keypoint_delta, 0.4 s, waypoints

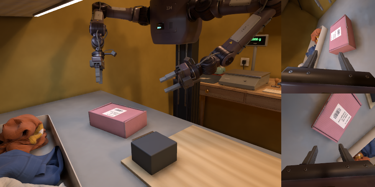R -231 228 1019, 2 94 -34, 4 -34 -94, 60. L 100 222 849, -92 39 0, 35 82 45, 60. Base. Camera 442, -1 29 96, 100 4 0

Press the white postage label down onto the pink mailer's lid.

done
